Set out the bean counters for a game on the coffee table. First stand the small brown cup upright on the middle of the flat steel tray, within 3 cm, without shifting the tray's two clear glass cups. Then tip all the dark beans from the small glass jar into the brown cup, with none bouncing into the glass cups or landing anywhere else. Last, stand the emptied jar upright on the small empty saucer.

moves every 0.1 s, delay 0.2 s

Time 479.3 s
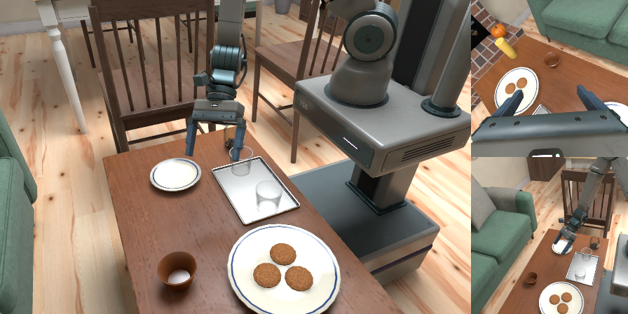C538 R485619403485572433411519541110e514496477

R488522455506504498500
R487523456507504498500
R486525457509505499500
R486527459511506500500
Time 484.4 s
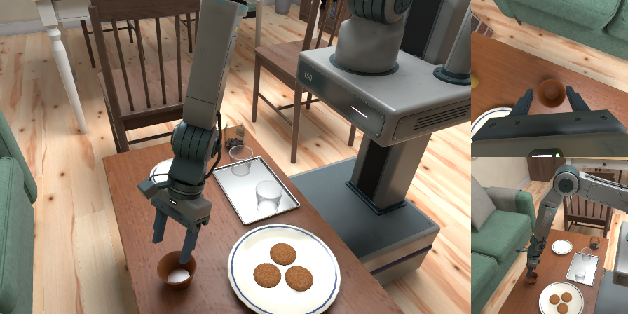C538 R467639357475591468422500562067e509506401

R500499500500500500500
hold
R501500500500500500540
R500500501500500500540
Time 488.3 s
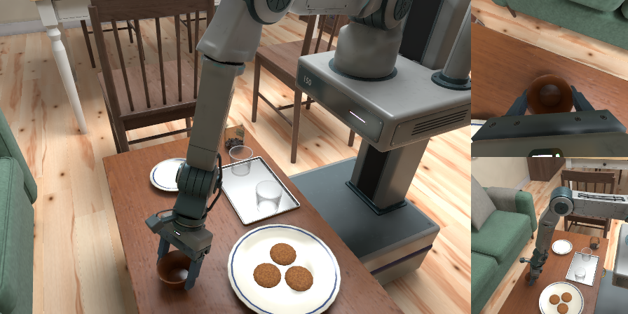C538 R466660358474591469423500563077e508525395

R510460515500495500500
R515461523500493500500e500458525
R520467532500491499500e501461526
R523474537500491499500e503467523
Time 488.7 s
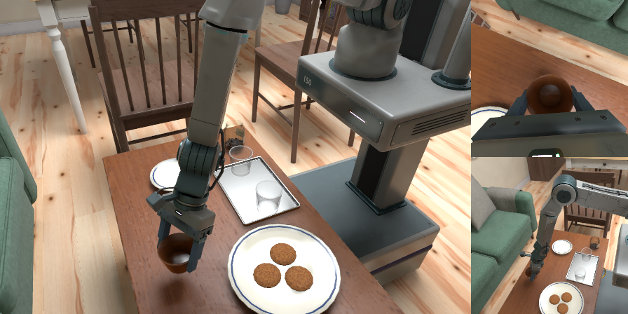C538 R468646362475591468420500561077e510511399

R526482541500491500500e504474518
R526488544500491500500
R527492544500492500500
R528495544501493500500
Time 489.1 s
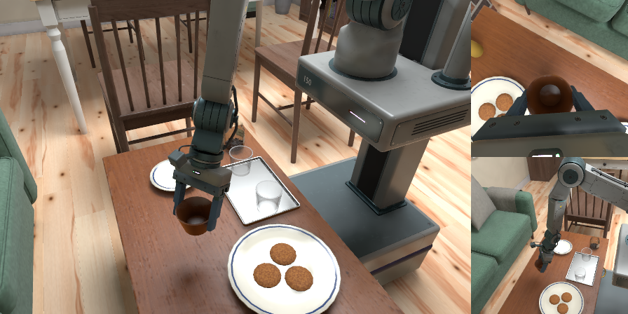C538 R478635377480591465413500550077e511496409

R528498545501493499500
R527500545500492499500
R527502545500492500500
R528504544500492500500
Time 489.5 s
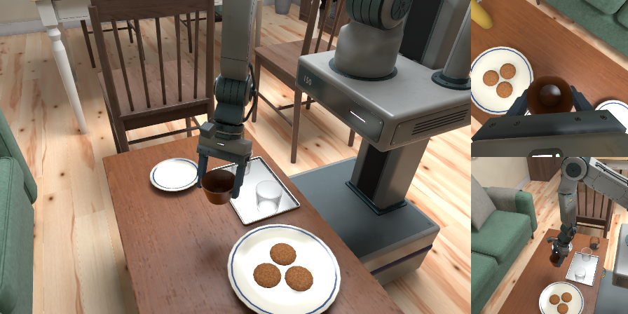C538 R490632396484592463408500540077e512491413

R528508544500491500500
R526513543500490499500e479521515
R524519537500489499500e477530512
R520524530500490500500e477536509
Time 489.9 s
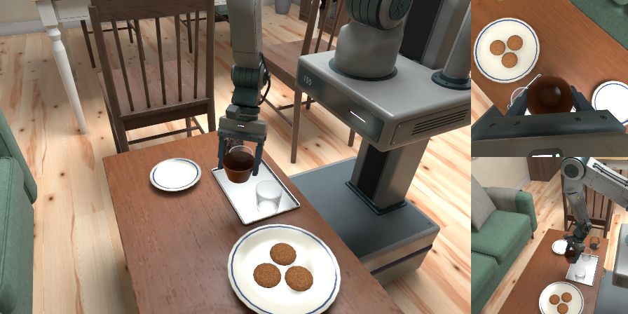C538 R502634416489591461404500527077e507495417

R514525520500492500500
R507523512500495500500
R503516505
R501509501
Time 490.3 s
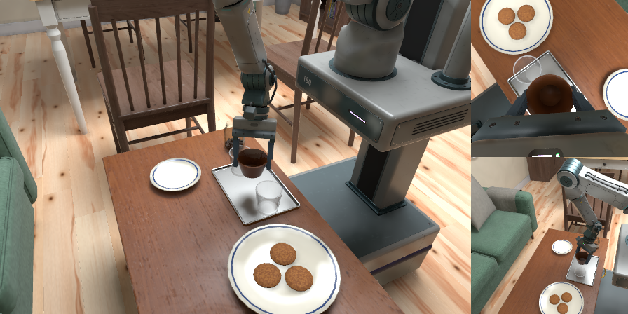C538 R511644429495591460401500513077e498509421

hold
hold
hold
R500504500
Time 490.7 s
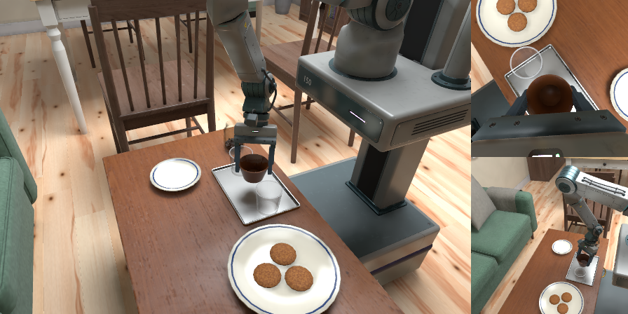C538 R512648430495592460401500511077e496515421

R500509500
R500515500
R500519501
R501519501
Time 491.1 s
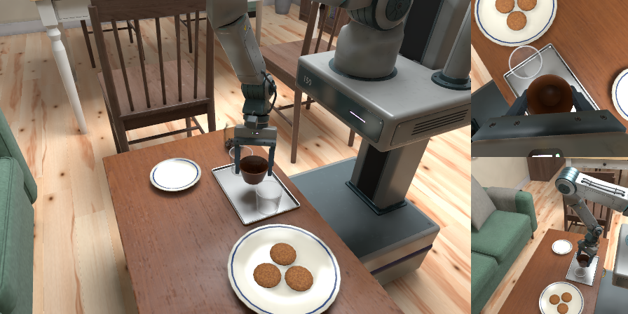C538 R512650430495592460401500511077e495517421

R501515500
R500510500
R500506500
hold
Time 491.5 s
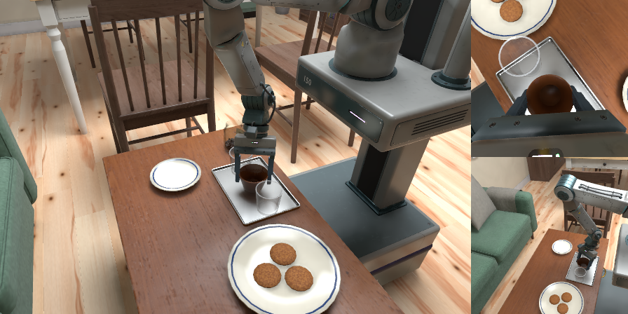C538 R512658430495592460401500511077e493526420

hold
R500500500
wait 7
R500500500500500500525
hold
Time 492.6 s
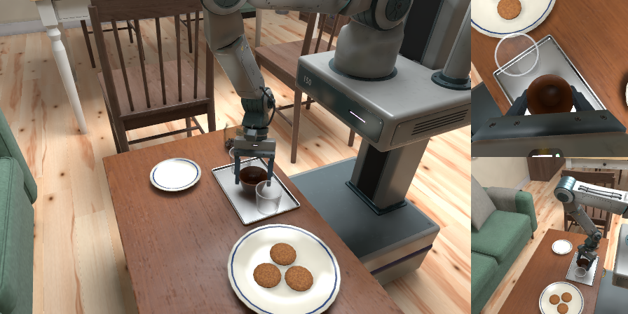C538 R512659430495592460401500511077e493527420

hold
hold
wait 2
R500494501
R500486503499500500500
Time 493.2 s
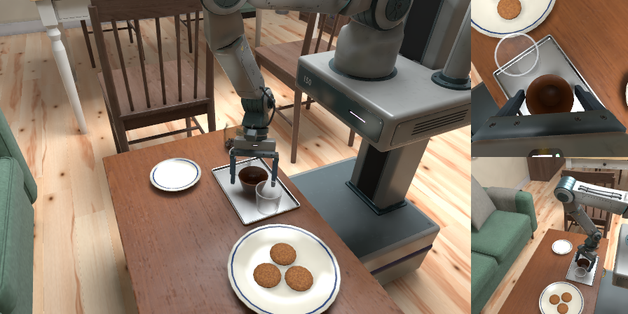C538 R512659430495592460401500511102e493527420

R500475506496501501500
R499468509493503502500
R498468514489505503500
R498471518486506505500
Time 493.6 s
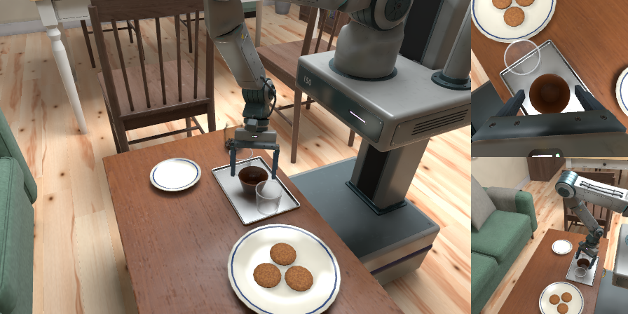C538 R512652432494590457401499512102e493522423

R497476527484506505500
R497480533484506505508
R497484540484506505500
R497488544484506505500
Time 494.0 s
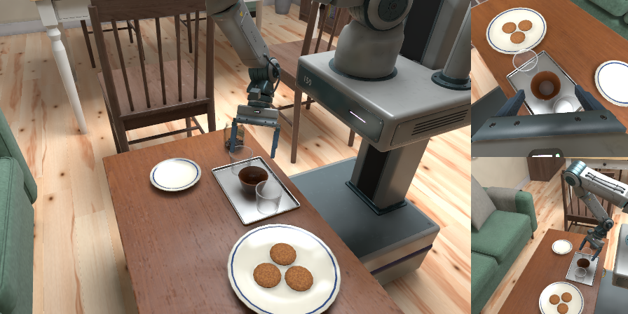C538 R511640442484579440402496522102e489517442

R496492547485505504500
R496495548486505504500e506521559
R496497549487505504500e510524555
R496500549487506504500e513525553
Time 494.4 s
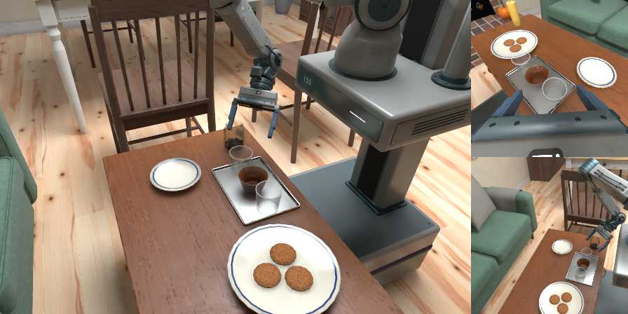C538 R510635461473562426405495530110e488524471

R495504547486506505500
R494508544485506505500
R492513538485506505500
R491516529486506505500
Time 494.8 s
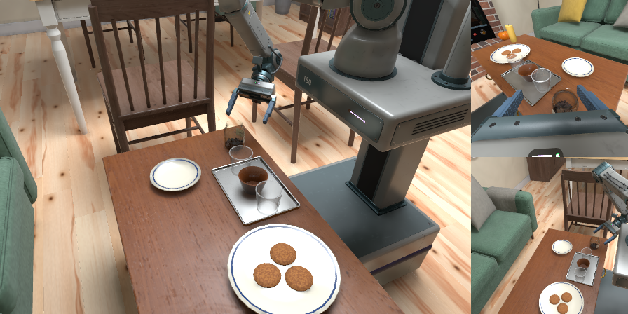C538 R508635482464543418408497539110e494534495

R491518517488505504500e531524543
R492518507491504503500e529517536
R495513502496503502500e516513518
R497509498499502501500e506509506
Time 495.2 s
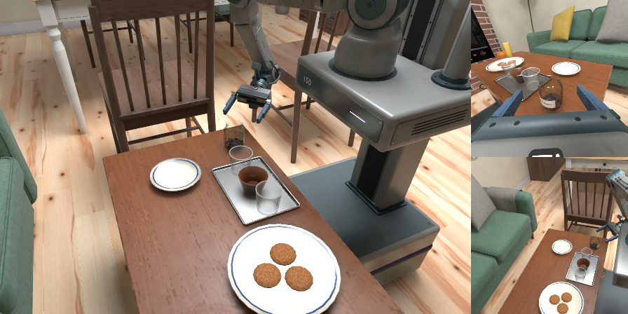C538 R505643493455524414411500546110e505548514

R498504499500501500500e502504502
R499501500e500501500
hold
hold
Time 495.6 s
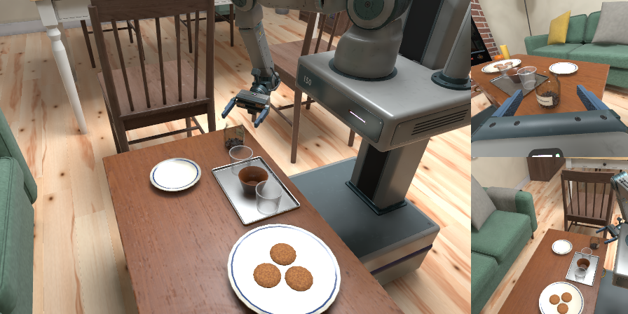C538 R504646493453521414412500548110e509552519

R498503493
R495507485
R491511476
R488514471
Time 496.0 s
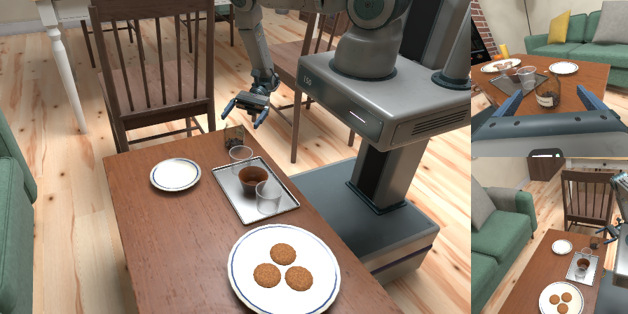C538 R503647491453521414412500548110e509552519

R488514473
R490512479
R493507487
R496504492
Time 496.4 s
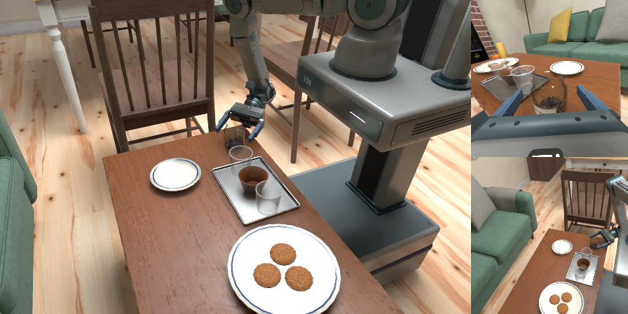C538 R498653479453521414412500548110e506556514

hold
hold
hold
R500500500500500500460
R500500500500500500460
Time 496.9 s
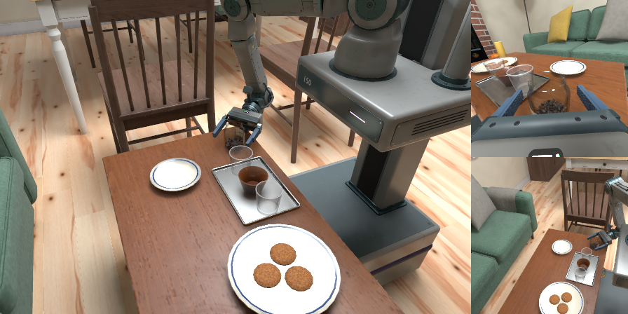C538 R497654476453521414412500548110e504558512

R500500500500500500460
R500500500500500500460
R500500500500500500460
R500500500500500500490
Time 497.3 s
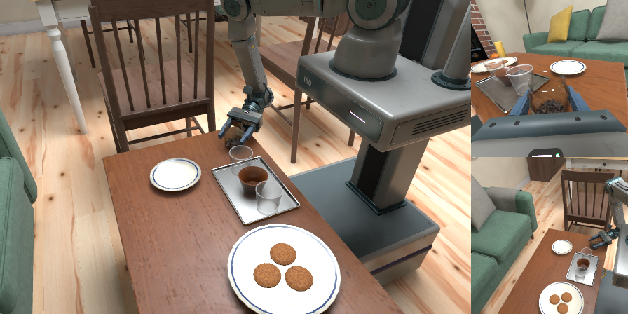C538 R497654476453521414412500548066e504558512

R500500500500500500490
R500500500500500500490
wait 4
R501495500
R501489499501499499500e494489494
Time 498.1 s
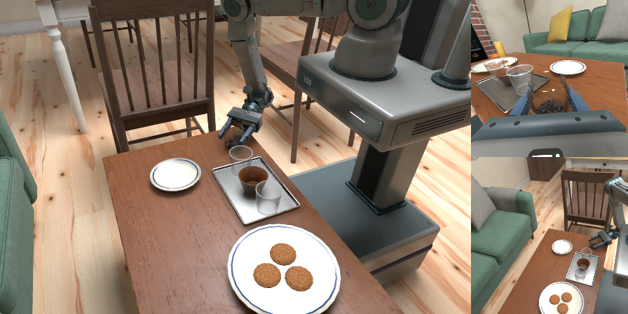C538 R497654476453521414412500548066e504558512

R503482496504498497500
R504477493508497495500
R508478490512496493500
R510481487514495491500
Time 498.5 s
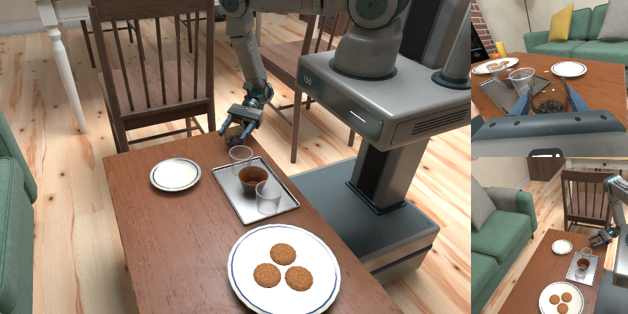C538 R497650476455524414412500547066e502552510

R513485484515495490500
R515488482516495490500
R516491480516495490500
R516492479516494490500
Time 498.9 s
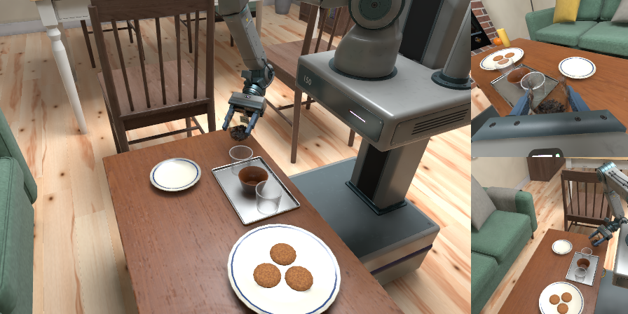C538 R501642470464546419409503542066e496533499

R517493479516494489500e492468449
R517495479516495489500e494471445
R516496479516495490500
R516497480516495490500
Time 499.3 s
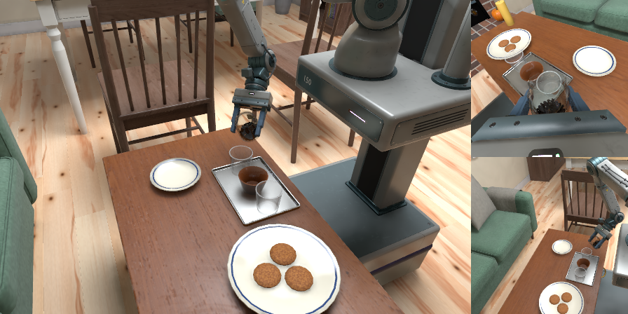C538 R508638462479569431407508536066e491518480

R515499481516494490500
R513500483516494490500
R510502485516495490500
R509503487516495490500
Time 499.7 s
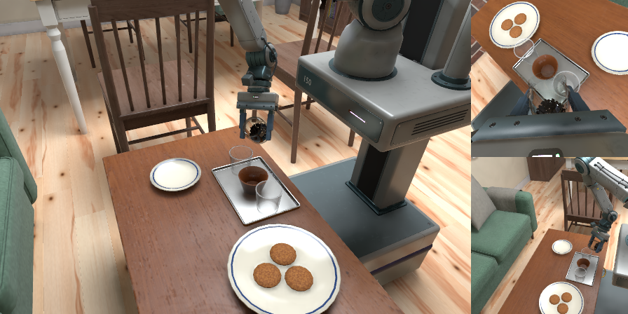C538 R515637453495586449406514531066e492507456

R506505489515495490500
R503506491514495491500
R501506494511496493500
R500504496507498496500
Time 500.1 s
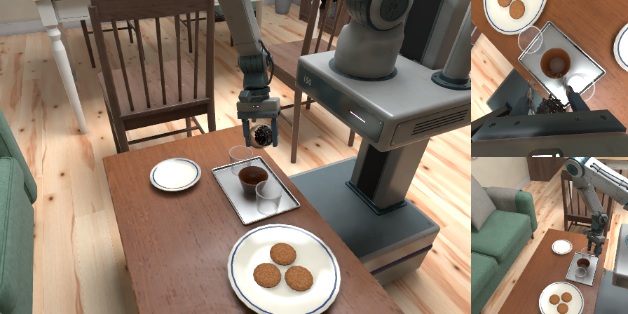C538 R519639447512595470406521528066e497502436

hold
R500500500501500500500
hold
hold
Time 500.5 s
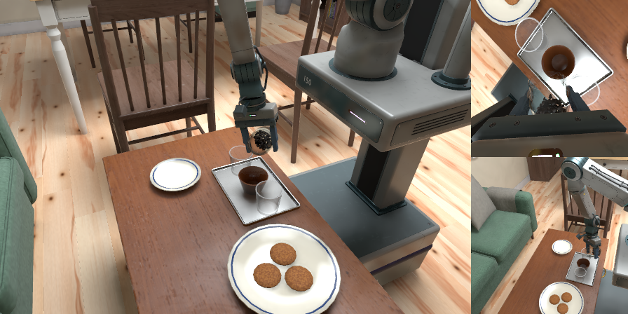C538 R519641445520596482407525528066e499501428

hold
hold
hold
hold
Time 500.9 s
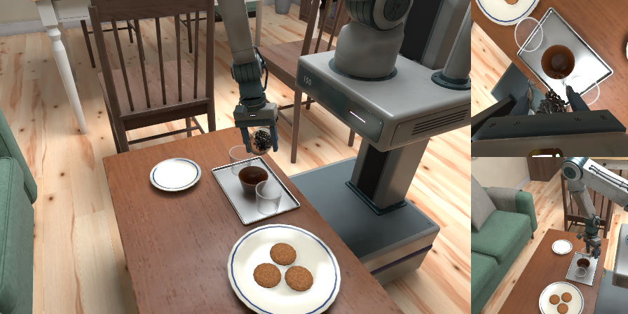C538 R519641445520596482407524528066e499501428

hold
hold
R500500500503500499500
R500501500506500497500
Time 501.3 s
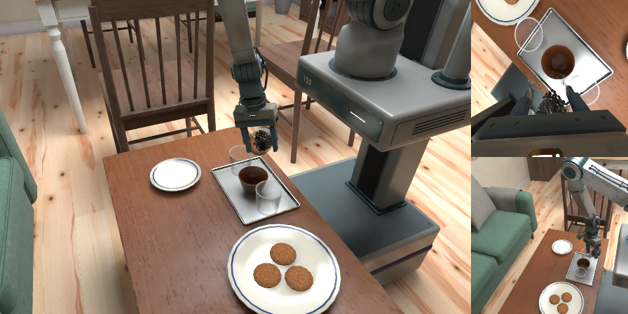C538 R519641445520596482407524528066e499501428

R500501500510499496500
R500501501514499495500
R500501501517500494500
R500501501518500494500
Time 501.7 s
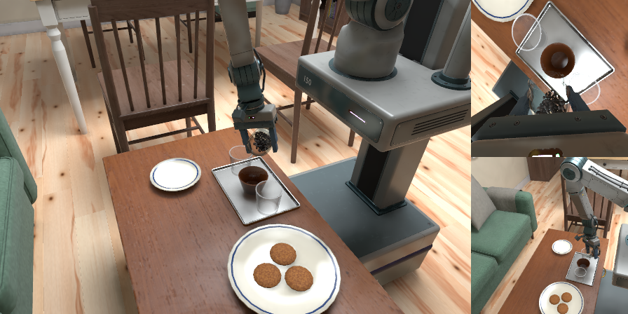C538 R519641445524597490408526530066e501501424

R500500500518500494500
R500499500517500494500
R499499500517501494500
R499499500516501494500
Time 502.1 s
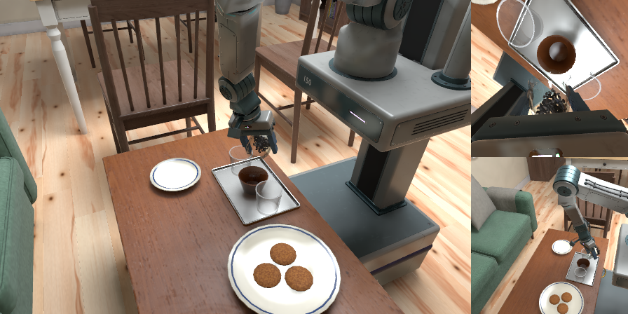C538 R519642445533593514410526536066e511508399

R499499499514500495500
R500499499513500495500
R500500499511500495500
R500500499510500496500
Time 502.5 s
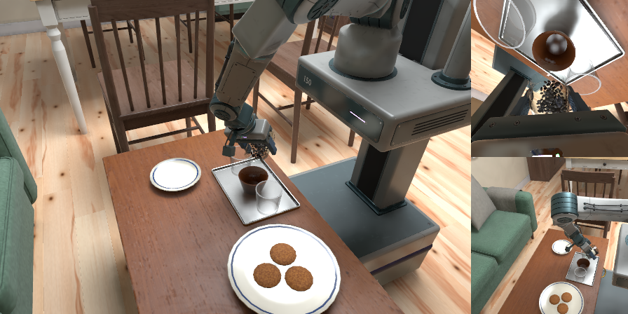C538 R519641445541584535413525542066e525521381

R499500499510500497500
R499500498510500496500
R499500498510500496500
R499500498510500496500
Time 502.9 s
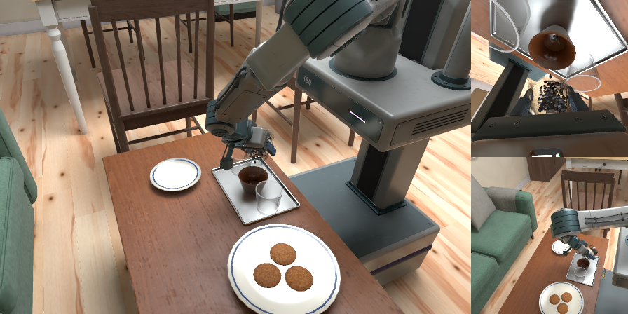C538 R518641444546575548414523546066e532531374

R500500498510500496500
R499500498510500496500
R499500498510500496500
R499500498510500496500
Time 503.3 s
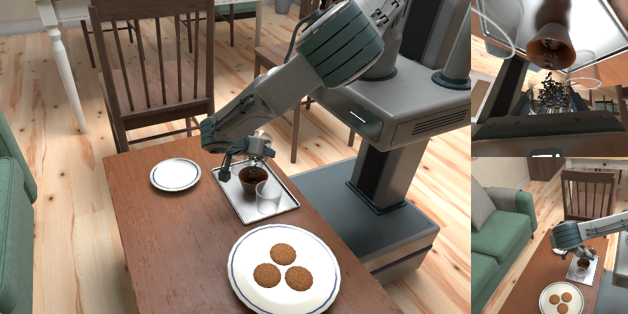C538 R518641443550564559416521550066e537541370

R499500498510500496500
R499500497510500496500
R500499497510500496500
R500499498509500496500
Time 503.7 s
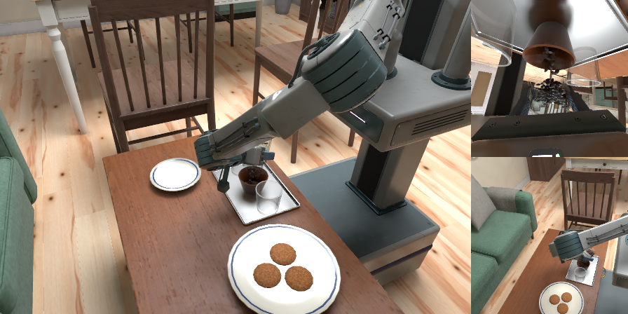C538 R517641442553551567417518552066e540550369

R499498498509500496500
R498498497510500496500
R498497497511500496500
R499496498511500496500
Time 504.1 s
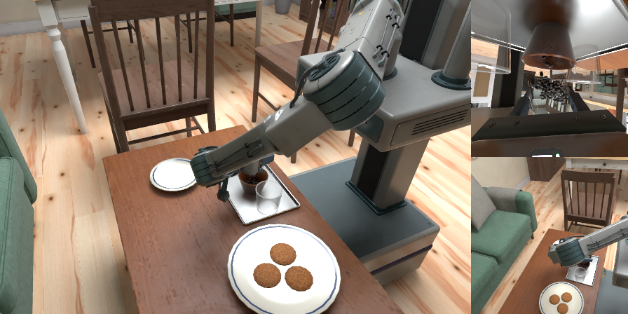C538 R517641441556537574418515555066e541558369

R499494498511500496500
R499493497512500495500
R499492497512500495500
R499491498512500495500
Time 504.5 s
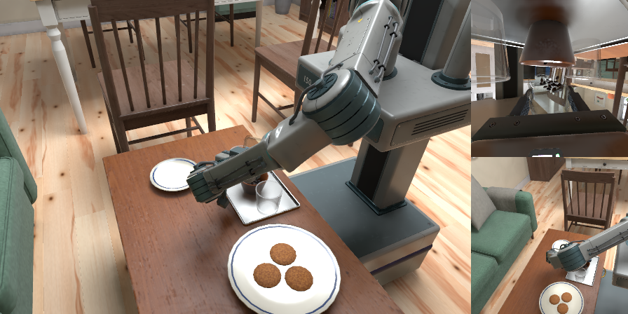C538 R517639439558521579418511557066e542566371

R499489498512500495500e497511505
R499490497511500496500e492505505
R499492498509500497500e494502504
R500494499506500498500
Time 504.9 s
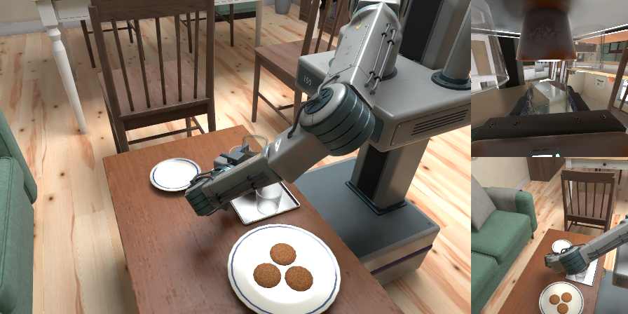C538 R516635438559502581419506558066e541572373

hold
hold
hold
R499499500498500501500
